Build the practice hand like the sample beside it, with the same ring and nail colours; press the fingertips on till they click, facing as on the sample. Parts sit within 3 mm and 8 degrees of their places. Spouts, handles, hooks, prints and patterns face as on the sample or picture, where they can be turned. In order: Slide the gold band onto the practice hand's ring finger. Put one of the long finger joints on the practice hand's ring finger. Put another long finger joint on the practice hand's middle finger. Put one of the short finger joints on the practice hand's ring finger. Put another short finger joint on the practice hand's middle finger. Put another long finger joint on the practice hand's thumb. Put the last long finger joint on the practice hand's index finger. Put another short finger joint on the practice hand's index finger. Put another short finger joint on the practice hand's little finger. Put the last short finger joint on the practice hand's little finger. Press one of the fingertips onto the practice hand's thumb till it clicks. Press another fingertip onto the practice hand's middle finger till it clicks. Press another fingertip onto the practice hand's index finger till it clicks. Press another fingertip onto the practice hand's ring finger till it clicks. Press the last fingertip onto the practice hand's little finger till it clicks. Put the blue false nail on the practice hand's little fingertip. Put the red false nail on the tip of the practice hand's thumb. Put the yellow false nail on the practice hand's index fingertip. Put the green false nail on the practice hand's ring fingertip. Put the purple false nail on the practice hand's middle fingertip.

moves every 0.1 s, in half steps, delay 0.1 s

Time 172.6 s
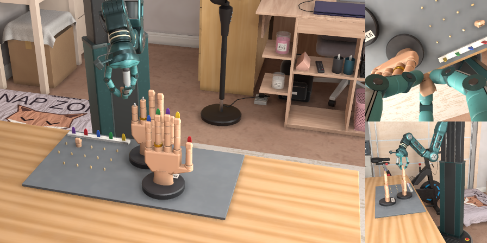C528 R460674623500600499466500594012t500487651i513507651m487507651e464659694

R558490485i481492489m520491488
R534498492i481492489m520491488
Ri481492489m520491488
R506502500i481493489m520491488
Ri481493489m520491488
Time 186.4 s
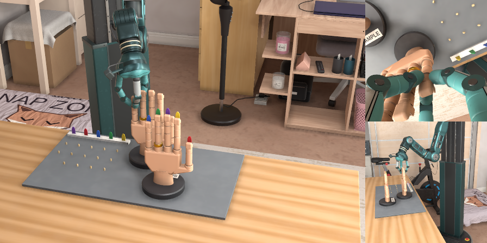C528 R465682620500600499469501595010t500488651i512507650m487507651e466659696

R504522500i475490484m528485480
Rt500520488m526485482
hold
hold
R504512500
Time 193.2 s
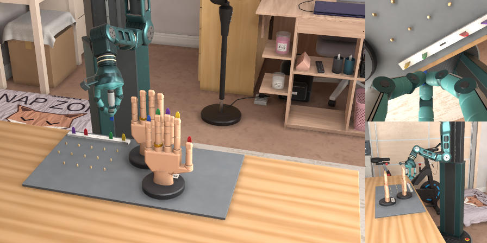C528 R445701647500600500473500596000t500491652i506504652m493504652e468663726

R578424479
R568424463502502500500
R559426447
R541434431
R527444422
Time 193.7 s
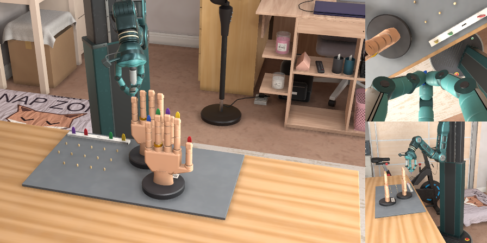C528 R463679639499600500474500596000t500491652i506504652m493504652e466663711

R515460434
R509476456
R504490478
R504498492498500500500
hold
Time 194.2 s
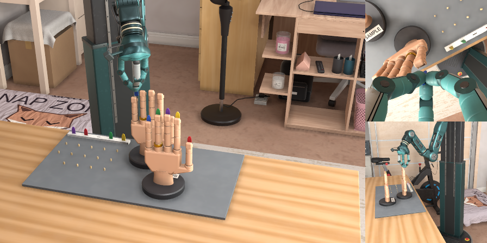C528 R466669624500600501474499596000t500491652i506504652m493504652e467658691

hold
hold
hold
hold
R508504500
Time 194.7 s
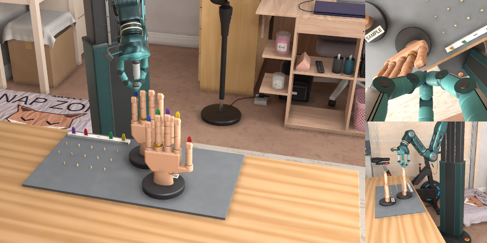C528 R466669624500600500474500596000t500491652i506504652m493504652e467658691

hold
R506502500m507494495
Ri494495496m507494495
Ri494495496m507494495
R502504496500502500500i494495496m507494495
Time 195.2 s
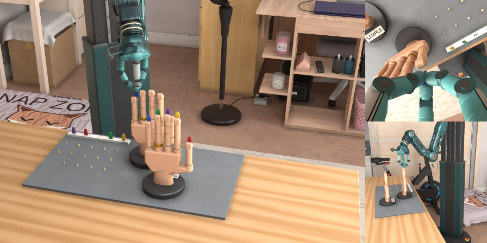C528 R466669623500600500474500596000t500491652i506504652m493504652e467658691

R498504490500504500500i494495496m507494495
R496508488i494495496m507494495
R500512494i494495496m507494495
R504516498i494495496m507494495
R506518500i494495496m507494496
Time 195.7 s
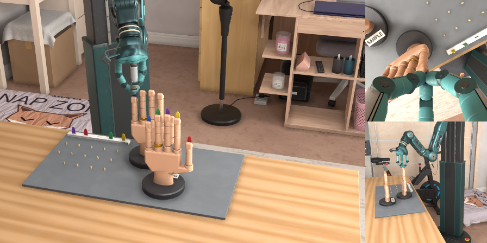C528 R464671621500600500475500597000t500491652i507504652m493504652e466658691

R506516502i494495496m507494496
Ri494495496m507494496
Ri494495497m507494496
Ri494495497m507494496
Rm507494496
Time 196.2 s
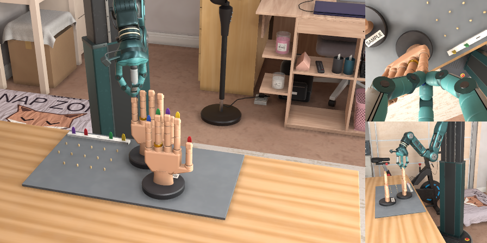C528 R464673621500600500475501597000t500491652i506504652m493504652e466658692

Rt500505497i495496497m506495496
R506504502i496496497m505495497
R506502500t500502499i498498499m503497499
Rt500501500i499500500m501500500
Rt500499500i501500500m499500500
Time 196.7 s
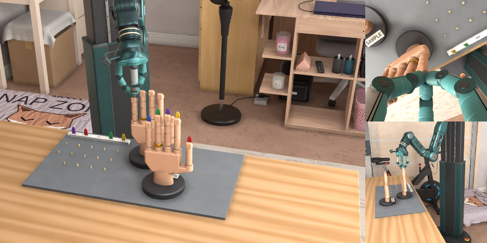C528 R464672621500600500475500597000t500491652i507504653m493504653e466658692

Rt500499500i501501500m499501500
Rt500498499i502501499m498501499
Rt500497500i503501500m498501500
Rt500495500i505503500m495503500
Rt500497500m496502500
hold
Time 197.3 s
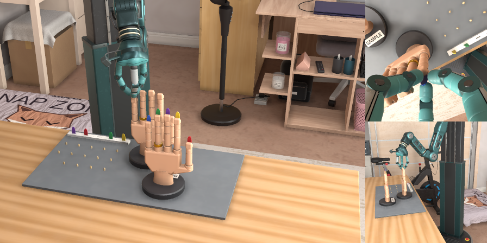C528 R464673621500600500475500597010t500486652i511506652m489506653e466658692

R506502502
hold
hold
hold
R506488500
R504474502t500499501i501500500m499500500
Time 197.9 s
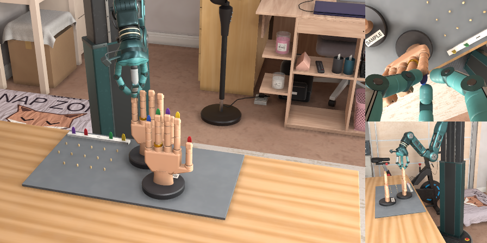C528 R465672622500600500475500597013t500485652i513508653m487507652e466658692

R492466508502492502500
R480468518502484502500
R466490528500482500500
R456514533500482500500
R458528533500478500500
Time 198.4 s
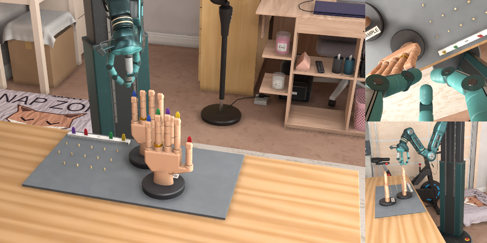C528 R458666626500600500465500594015t500484653i514508653m486508652e464657689

R466534530500472500500
R468542528502468502500
R466550528502466502500
R460560531502464500500
R452568535500464500500
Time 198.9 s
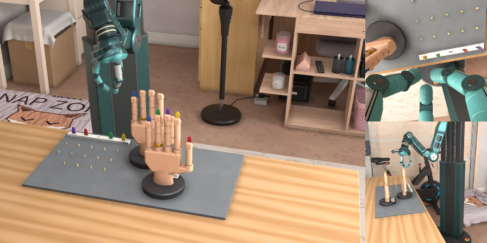C528 R447677634500600500440500580015t500484653i514508653m486508652e459660699

R447570539500464500500
R447570541500466502500
R447572541500472502500
R447572539500482502500
R456562533502490502500
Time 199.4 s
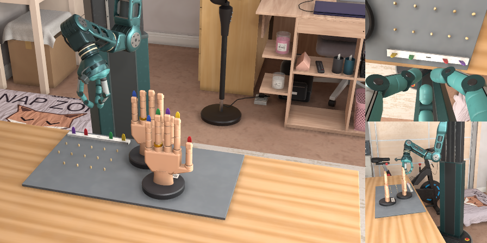C528 R431695645500600500420500560015t500484653i514508653m486508652e457662708

R466548526
R476538520500494502500
R484536516500488500500
R490542512500480500500
R492546508500476502500
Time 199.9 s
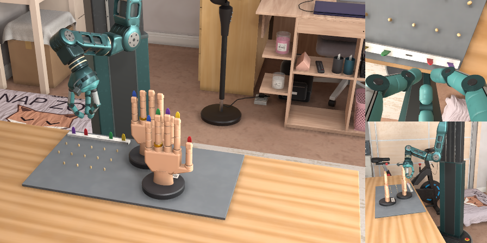C528 R423707651501600500415500552015t500484653i514508653m486508652e457662711

R498538504500476502500
R502522500500478500500
R504510500500486500500
hold
R504502502
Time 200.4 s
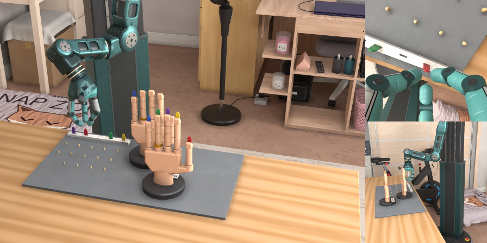C528 R421714651500600500407500536015t500484653i514508653m486508652e455662710

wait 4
R502500502
hold
hold
hold
R506512500500490502500
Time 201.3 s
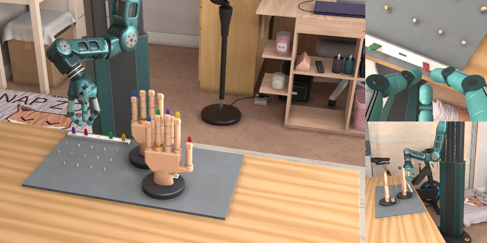C528 R421714651500600500407500536015t500484653i514508653m486508652e455662710

R508522498500482502500
R510528498500482500500
R508528498500488500500
R504524500
R504518500
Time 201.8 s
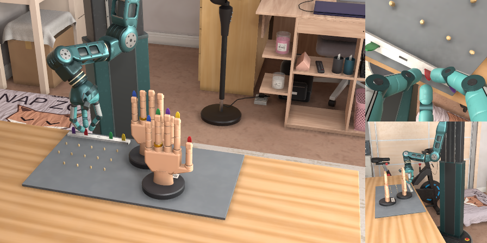C528 R422719651500600500403500525015t500484653i514508653m486508652e454662708

R504510502
hold
hold
Rt500504500i497498500m502499500
Rt500506500i495497500m504498500
Rt500506500m504497500
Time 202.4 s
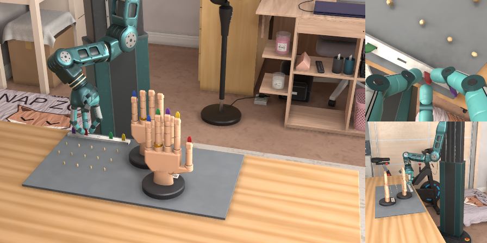C528 R422721651500600500403500525014t500485653i513508653m487508652e454662708

Rt500506500i495497500m505497500
Rt500506500i495497500m505497500
Ri495497500m505497500
Rt500503498i497498498m503499498
Rt500506496i493496495m506496495
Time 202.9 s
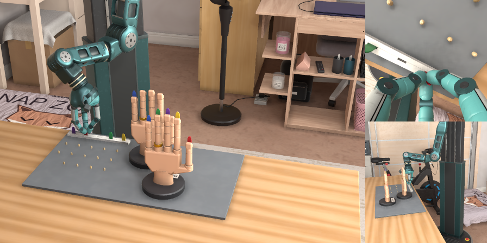C528 R422721651500600500403500525001t500493654i508504654m492505654e454662708

Rt500508495i490494493m509495493
Ri491495494m509495495
hold
Rt500506497
hold
